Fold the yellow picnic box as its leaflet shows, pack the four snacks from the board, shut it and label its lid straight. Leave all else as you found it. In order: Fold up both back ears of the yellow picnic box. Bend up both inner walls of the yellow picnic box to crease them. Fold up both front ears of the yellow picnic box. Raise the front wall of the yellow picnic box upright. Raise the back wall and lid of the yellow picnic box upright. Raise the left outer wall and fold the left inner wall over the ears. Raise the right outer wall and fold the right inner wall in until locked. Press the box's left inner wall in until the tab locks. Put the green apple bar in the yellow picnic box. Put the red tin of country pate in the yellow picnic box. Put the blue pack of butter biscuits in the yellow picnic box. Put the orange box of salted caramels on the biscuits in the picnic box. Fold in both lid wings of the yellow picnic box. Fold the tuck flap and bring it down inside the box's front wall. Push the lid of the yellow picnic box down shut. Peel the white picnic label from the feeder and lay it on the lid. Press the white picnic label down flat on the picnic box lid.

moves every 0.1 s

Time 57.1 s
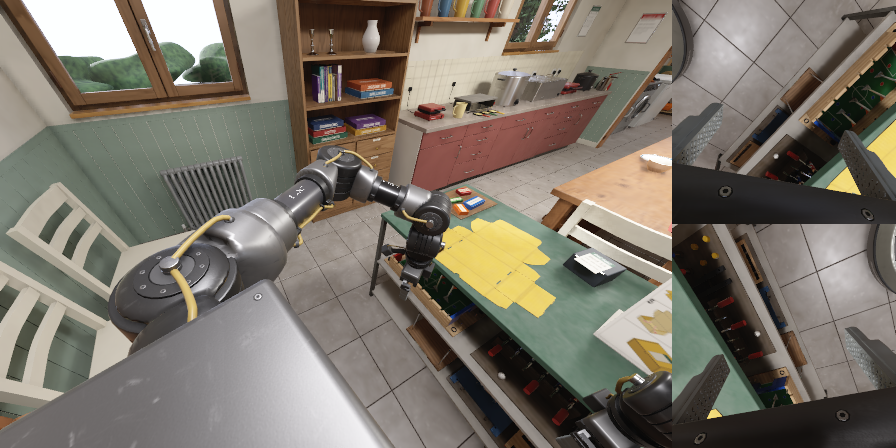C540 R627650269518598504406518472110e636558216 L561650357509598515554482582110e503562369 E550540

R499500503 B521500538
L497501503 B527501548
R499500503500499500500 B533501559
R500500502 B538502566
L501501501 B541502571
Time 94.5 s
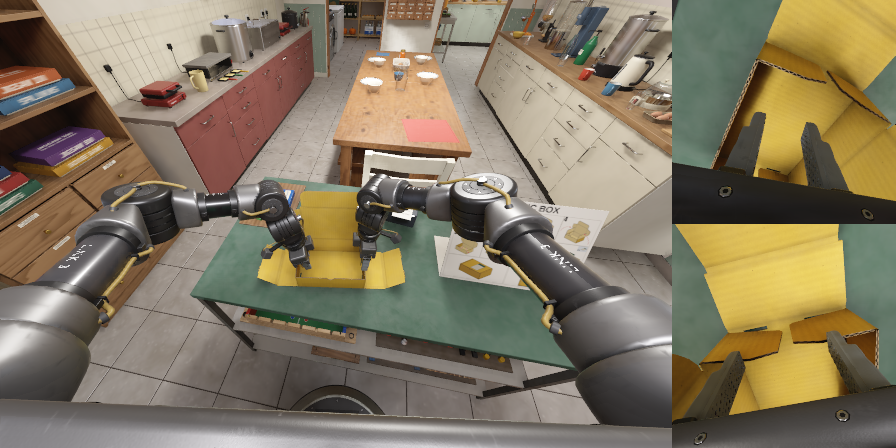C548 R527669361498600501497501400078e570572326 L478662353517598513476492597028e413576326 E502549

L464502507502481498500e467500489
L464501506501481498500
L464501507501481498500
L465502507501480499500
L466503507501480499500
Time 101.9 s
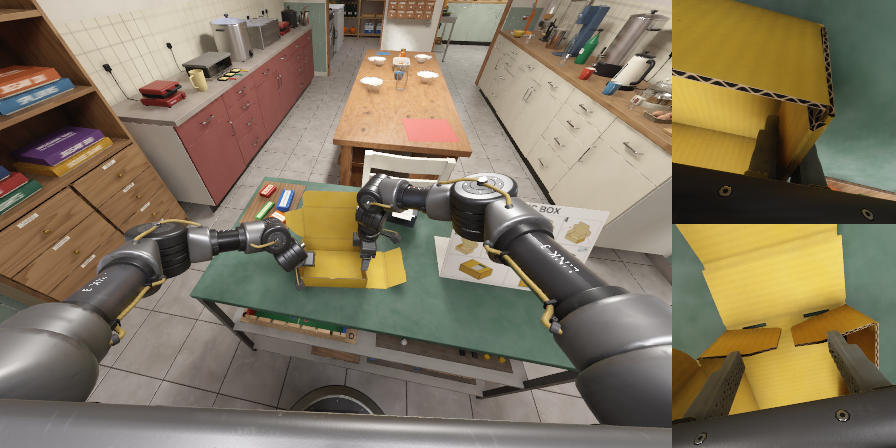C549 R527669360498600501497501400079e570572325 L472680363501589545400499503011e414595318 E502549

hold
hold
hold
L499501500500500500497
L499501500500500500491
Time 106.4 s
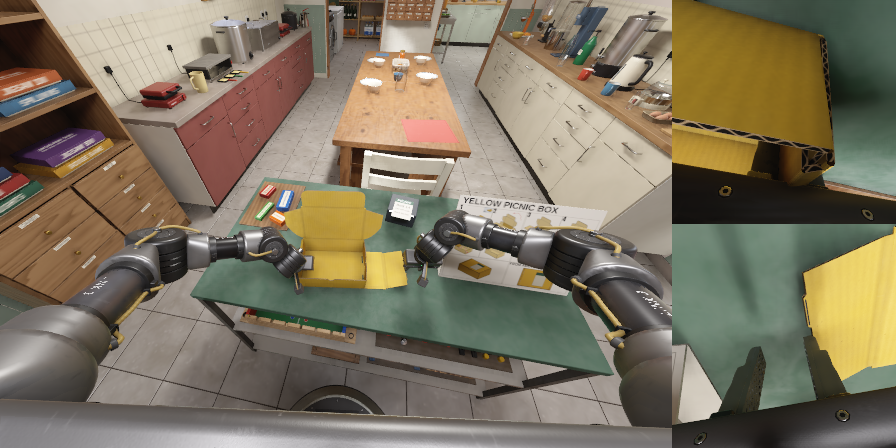C548 R571680358501597526400500504035e615588307 L471684365502587549400500504009e412597318 E502549

R495503503500499500497
R495502503500499500497
R495502503500499501497
R496502503500500501497
R497502503499500501497
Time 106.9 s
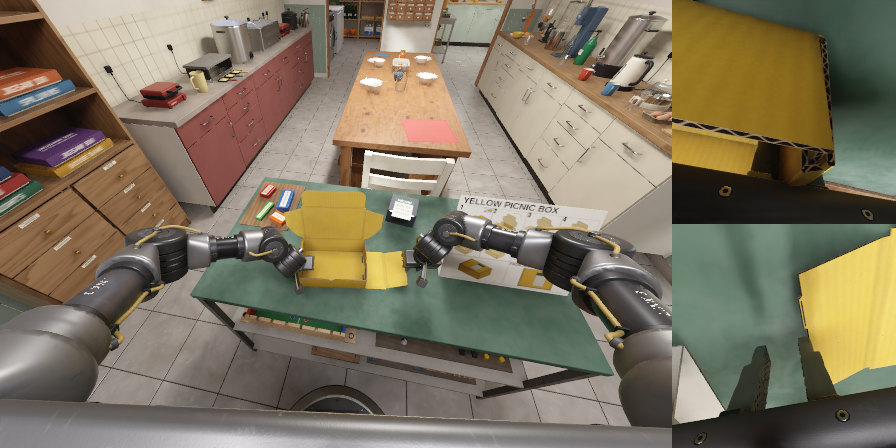C548 R571681357501597526400500505027e615588307 L471684365502587549400500504009e412597318 E502549

R497501503499499500497
R498501503500499500497
R499502503500500500497
R500502503
hold
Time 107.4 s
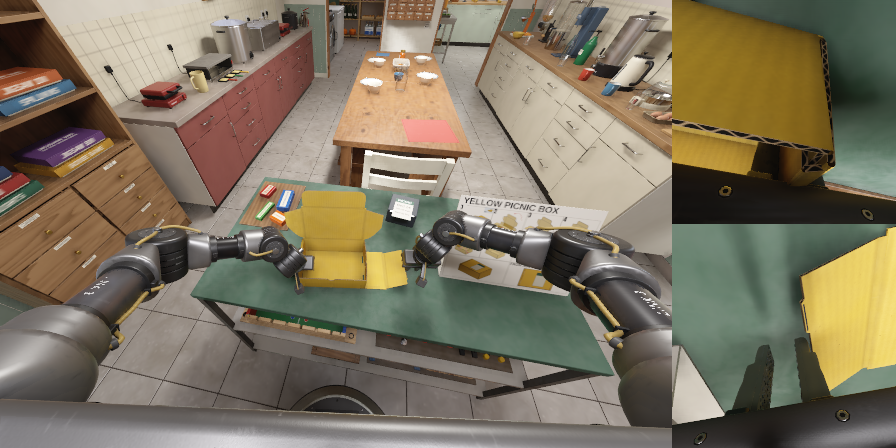C548 R570681357501597526400500504022e615588307 L472684365502587549400500504009e412597318 E502549

hold
hold
hold
hold
hold
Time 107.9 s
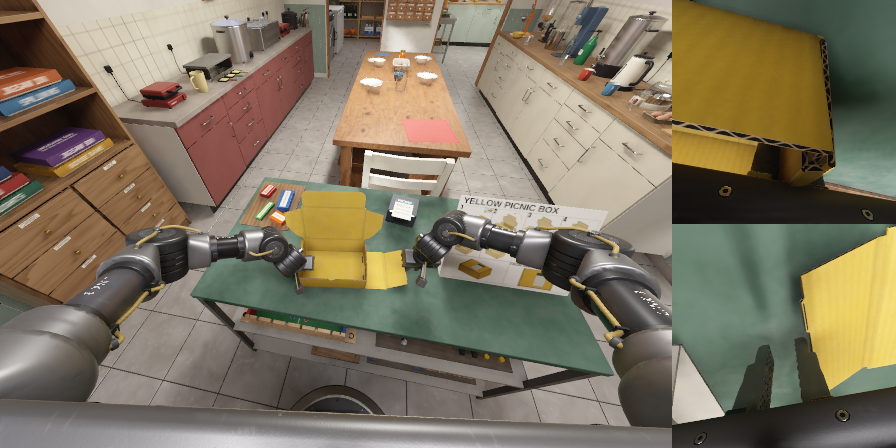C548 R570680358501597526400500504022e615588307 L472684365502587549400500504009e412597317 E502549

R497507504500499504500 L500510501501501500490
R495510505500498508500 L500504501
R493503504500497512500 L500503501
R490492503500496515500
R485486502501496515500e515494492
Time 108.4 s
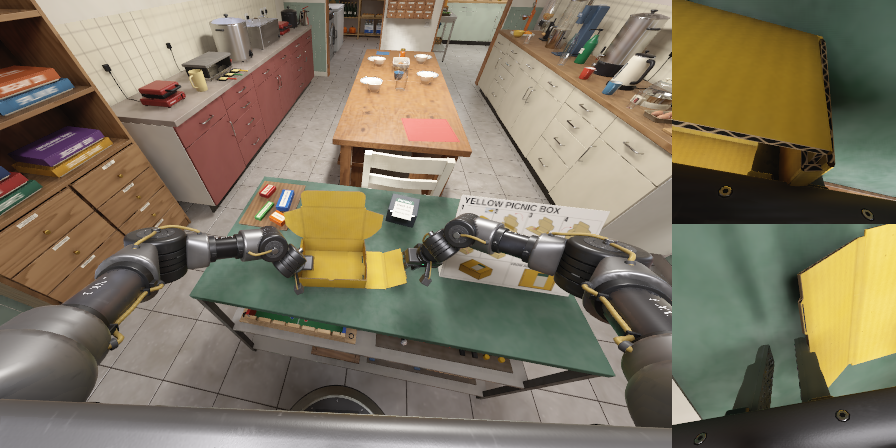C549 R567680358483595525402482500022e619589302 L471684364502587549400500504009e412597316 E502549

R481487501501496514500
R473488502500497510500
R468492502500498505500
R473507502
R483519500500500500500
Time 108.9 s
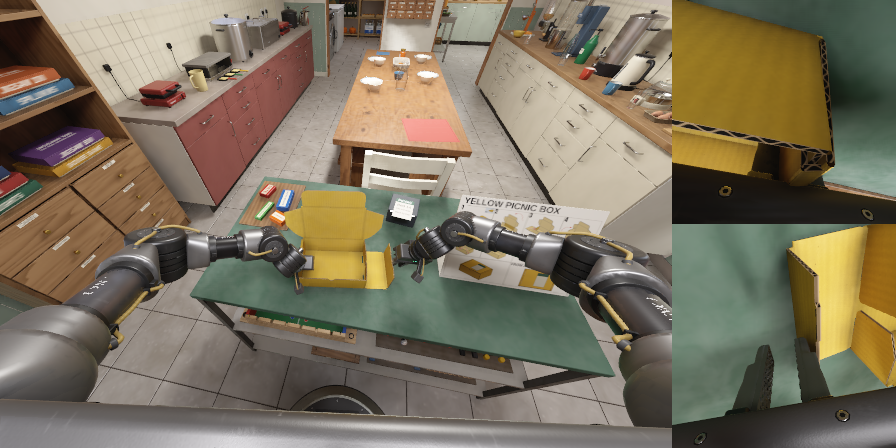C549 R555678359471592525404471496022e619589303 L472684364502587549400500504009e412597316 E502549

R488509500500501498500
R486489500500501496506
R480476501500502493500
R476474501499503490516e474483523
R471476502499503489500e463484527
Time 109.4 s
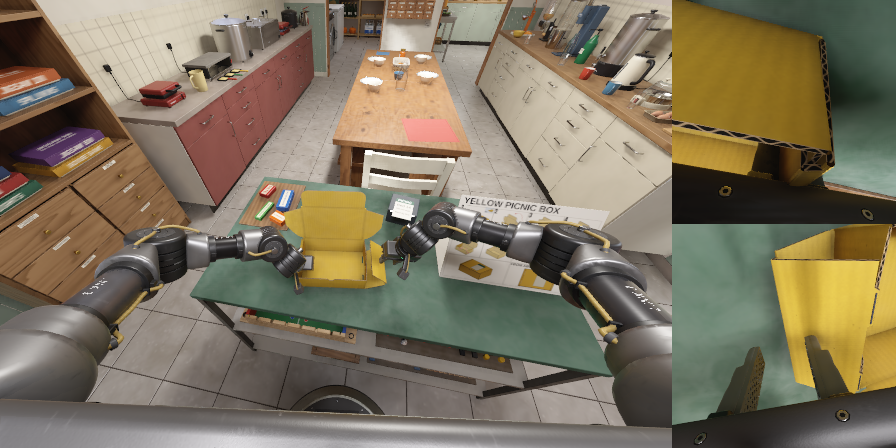C549 R547671359482595526402481499040e611587309 L471684364502587549400500505009e412597316 E502549

R469480502500503488510e456486527
R467488501500503489500e451491524
R467495501499502490500
R468502501499502492500
R470507501500502493493
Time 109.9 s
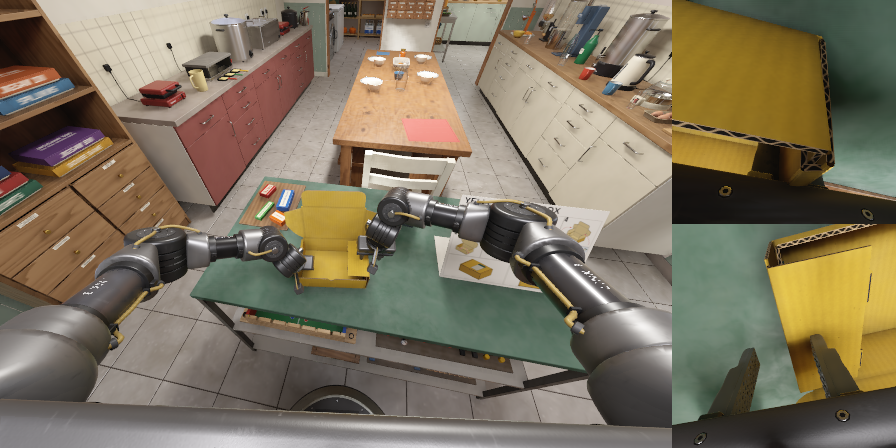C549 R531667359498597525400497503050e588583319 L472684364502587549400500504009e412597316 E502549

R478512501
R486514501
R495511501
R499506500
hold
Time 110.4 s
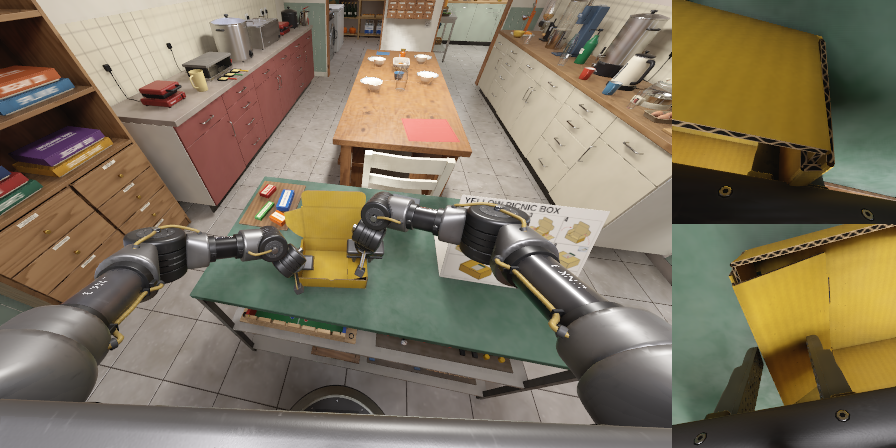C549 R525671360501597526400500504043e579585320 L471684364502587548400500505009e412597316 E502549

hold
hold
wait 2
R501510503504500500497
R502518505509500499490
R504523505512500499500
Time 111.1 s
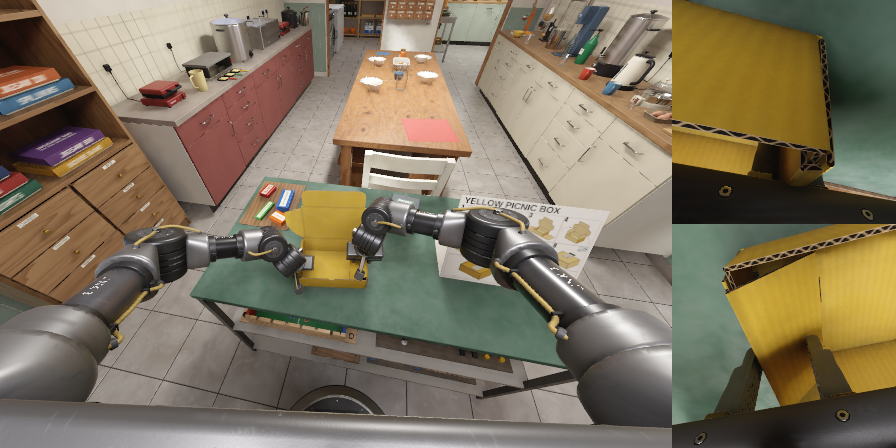C549 R525674360501595531400500504038e579588319 L472684364502587548400500505009e412597316 E502549

R505522505513500499490
R504521503511500500500 L501503500502500500500
R504519503509500500490
R505513503507500500489e505505496
R503509502505500500490
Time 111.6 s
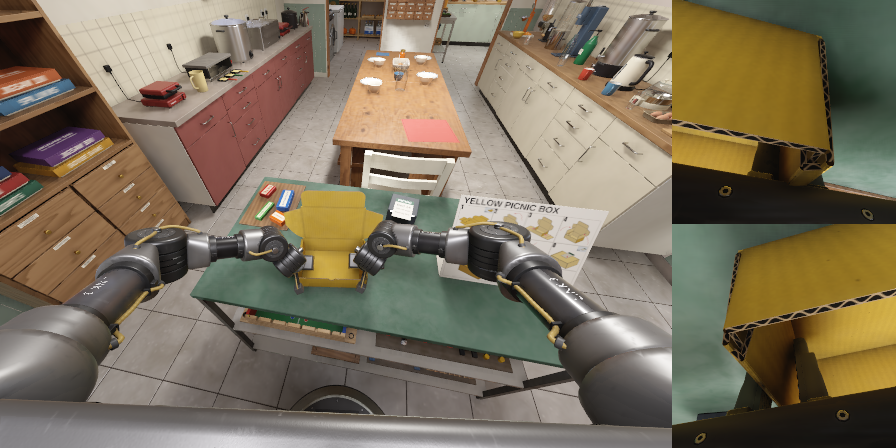C548 R527681362502588548400500504019e583594316 L471684364502588548400500504009e412597317 E502549

R503504502502500500481
R501502502
R500500502500501500500
R500499502
hold
